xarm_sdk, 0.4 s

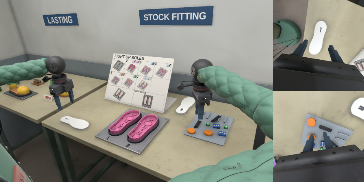R 842 38 85, -1 0 -100, 62 79 0, 32. L 417 538 114, 0 0 -100, 92 38 0, 71. Base. Camera 191 -419 574, 52 74 -42, 79 -61 -8
right.set_servo_cartesian([842.4, 37.6, 84.8, -179.8, -0.4, 142.0])
right.set_gripper_position(245)
left.set_servo_cartesian([416.9, 537.8, 113.7, -180.0, 0.0, 112.6])
left.set_gripper_position(550)
base.move(0.0, 0.0, 0.0)

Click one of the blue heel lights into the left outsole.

right.set_servo_cartesian([903.9, -8.1, 54.4, -180.0, 0.3, 125.8])
left.set_servo_cartesian([417.1, 537.8, 113.8, -179.9, 0.0, 112.6])
base.move(0.1, 0.0, 0.0)
